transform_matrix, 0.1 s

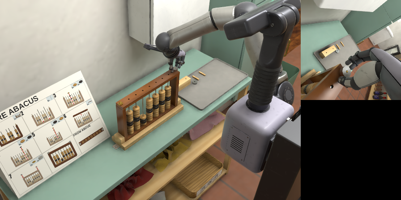R 489 -128 225, 0 0 -100, 15 -99 0, 28, tips 13 19 105, 20 61 106, 5 59 105, -9 36 49. Base. Camera -277 762 1086, 54 -52 -66, -70 -71 0
matrix: 0.989 0.146 0.001 0.489 0.146 -0.989 0.001 -0.128 0.001 -0.001 -1.000 0.225; gripper: 0.028; thumb: 0.013 0.019 0.105; index: 0.020 0.061 0.106; middle: 0.005 0.059 0.105; ring: -0.009 0.036 0.049
base: 0.000 0.000 0.000

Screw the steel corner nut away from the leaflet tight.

matrix: 0.989 0.148 0.000 0.489 0.148 -0.989 0.001 -0.127 0.000 -0.001 -1.000 0.225; gripper: 0.029; middle: 0.005 0.060 0.106; ring: -0.009 0.034 0.055
